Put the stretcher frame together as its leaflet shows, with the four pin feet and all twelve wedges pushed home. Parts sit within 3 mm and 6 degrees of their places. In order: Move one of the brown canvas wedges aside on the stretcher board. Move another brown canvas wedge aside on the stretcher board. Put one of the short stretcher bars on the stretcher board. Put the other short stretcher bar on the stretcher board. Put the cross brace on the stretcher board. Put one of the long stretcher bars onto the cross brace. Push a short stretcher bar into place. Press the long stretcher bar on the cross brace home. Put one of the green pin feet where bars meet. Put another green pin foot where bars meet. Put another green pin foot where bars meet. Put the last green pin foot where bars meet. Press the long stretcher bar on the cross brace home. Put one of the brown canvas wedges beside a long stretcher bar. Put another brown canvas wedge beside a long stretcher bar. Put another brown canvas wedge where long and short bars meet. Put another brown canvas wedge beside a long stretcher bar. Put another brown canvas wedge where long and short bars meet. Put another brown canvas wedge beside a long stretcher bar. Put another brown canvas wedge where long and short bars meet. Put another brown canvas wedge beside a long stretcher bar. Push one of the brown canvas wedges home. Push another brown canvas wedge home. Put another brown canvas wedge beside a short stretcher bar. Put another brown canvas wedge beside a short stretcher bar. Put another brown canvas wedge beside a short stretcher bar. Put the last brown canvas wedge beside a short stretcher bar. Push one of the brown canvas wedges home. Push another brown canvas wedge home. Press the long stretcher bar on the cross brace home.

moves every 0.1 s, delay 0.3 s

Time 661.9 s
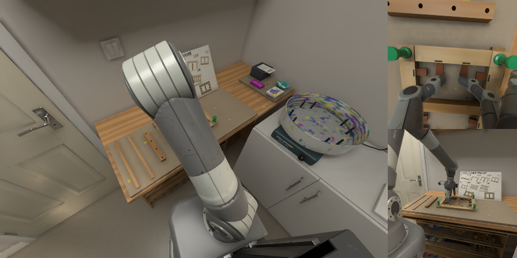C551 R473665382495600494439502579027t500473676i530625657m500524678r470625657e487541305

R499499499
R501498501
R503494502
R504490503
R503490502
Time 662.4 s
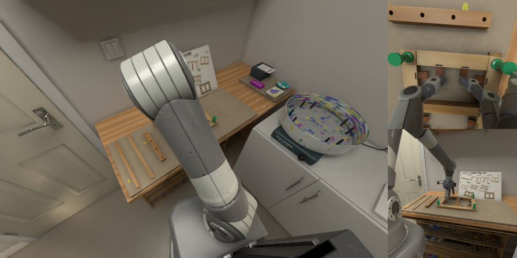C551 R470663381495600494439502579027t500473676i530625657m500524678r470625657e487540304

R502493501
hold
hold
hold
R500498500
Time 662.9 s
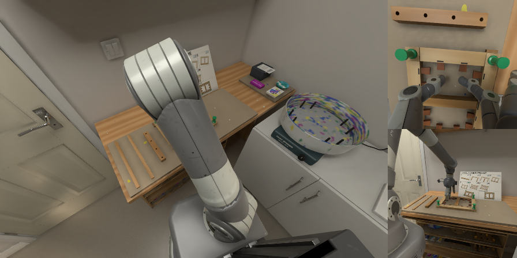C551 R472659382495600494439501579027t500473676i530625657m500524678r470625657e490539303

R502494499500498500500
R509490498501491500500
R517488496501483500500
R528491493501472499500e518490494
R538495492501463499500e522490493
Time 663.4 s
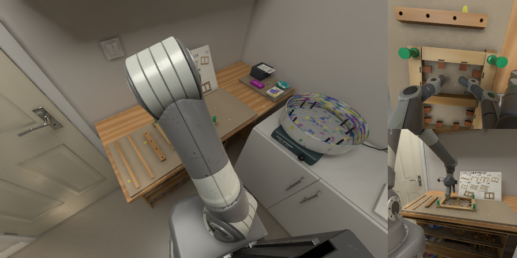C551 R474657382495600494434501575027t500473676i530625657m500524678r470625657e492537302

R543498491502458499500e527489493
R545499490502456499500e528489491
R544500489502455499500
R543501490502456500500
R542503491502459500500
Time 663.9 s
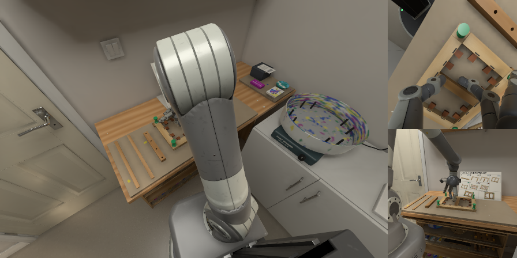C551 R491654378499600496403500524027t500473676i530625657m500524678r470625657e502533299

R537506492502463500500
R526507494501473500500
R516507497500484500500
R508505498500492500500
R503503499
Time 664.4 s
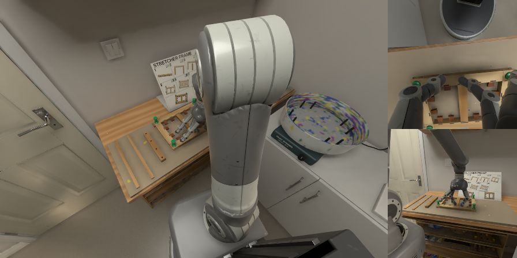C551 R513656373500600500414500449027t500473676i530625657m500524678r470625657e516528294

hold
hold
hold
R500505501
R500511502
R499515503
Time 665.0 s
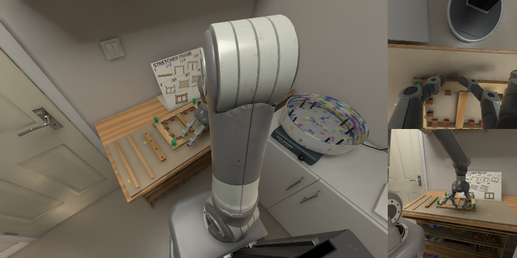C551 R517658372500600500420500440027t500473676i530625657m500524678r470625657e517528294

R498515504
R497510504
R496503505
R497500504
R499500503
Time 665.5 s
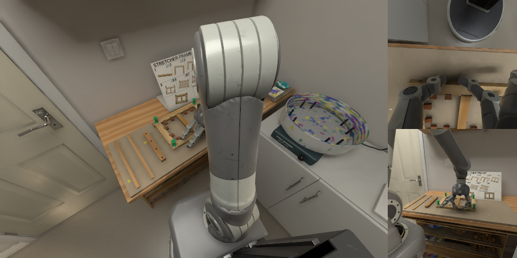C551 R516664374500600500420500440027t500473676i530625657m500524678r470625657e514530300

R501500503
R501500503
R501500503
R501499502
R502499501
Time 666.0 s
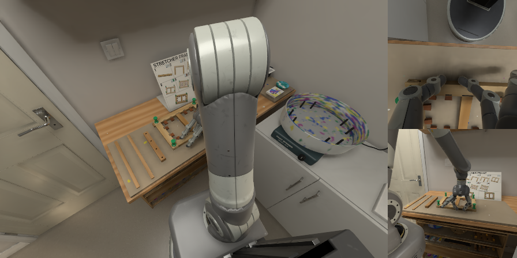C551 R516665375500600500420500441027t500474676i530625657m500524678r470625657e513531301

R503498499
R503492497
R503484495
R503478495
R502477497
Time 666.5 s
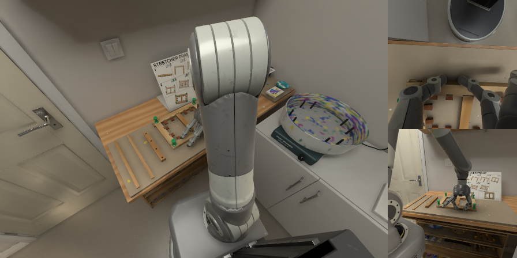C551 R517664375500600500420500440026t500474676i530625657m500524678r470625657e514531301

R501484499
R501492500
hold
R500499500
hold
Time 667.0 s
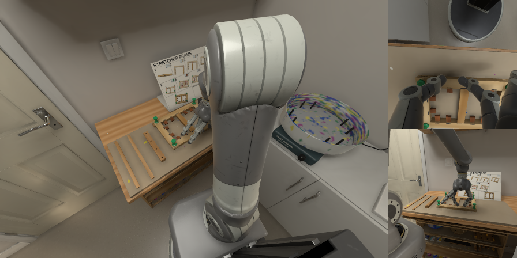C551 R518654374500600500420500440027t500474676i530625657m500524678r470625657e519528293

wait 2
R499499500
R498498501t500495500m500505500
R494494501t500487500m500513500
R491491502t500484500m500516500
R488488502t500488500
R486486503
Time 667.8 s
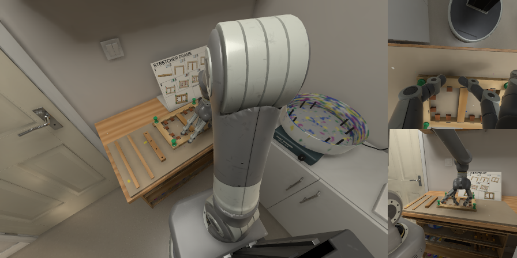C551 R517653374500600500420500440032t500471676i530625657m500526678r470625657e519528292

R485485504m500502500
R485485503
R485485503
R486486503
R487487503
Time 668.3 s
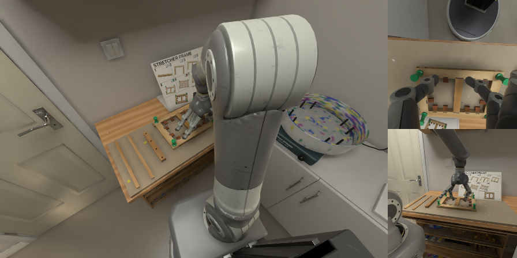C551 R511646375500600500420500440059t500458676i530625657m500540678r470625657e519527290

R488489502
R492492502
R496496501
R499498501
R499499500
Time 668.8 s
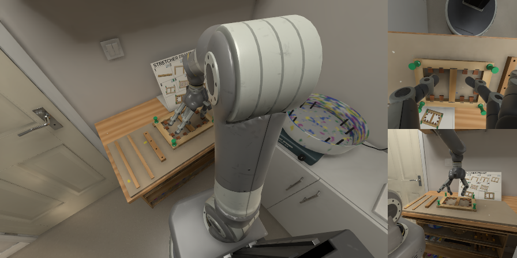C551 R503639377500600500420500440060t500458676i530625657m500540678r470625657e519527289

R500500500500500499500
hold
R500500500
hold
hold
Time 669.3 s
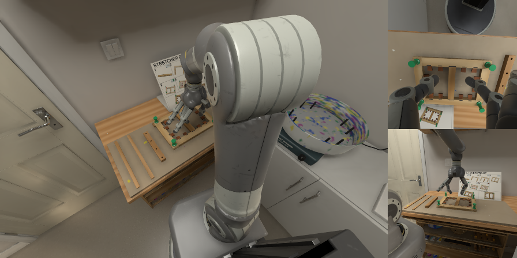C551 R502638377500600500420500440060t500458676i530625657m500540678r470625657e519527289

hold
hold
hold
hold
hold
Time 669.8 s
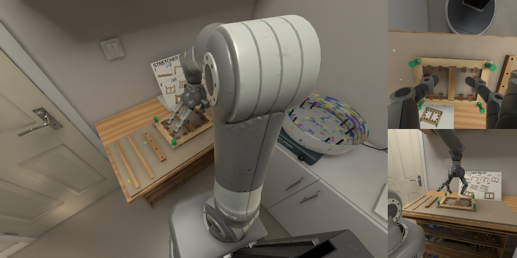C551 R502638377501600500420501440060t500458676i530625657m500540678r470625657e519527289

hold
hold
hold
hold
hold
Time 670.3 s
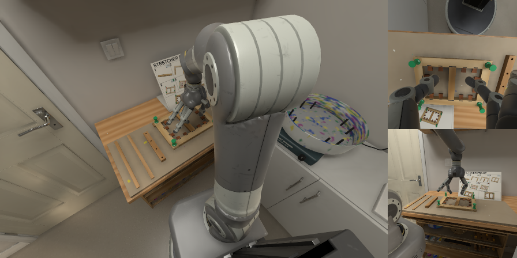C551 R502638377501600500420501440060t500458676i530625657m500540678r470625657e519527289

done
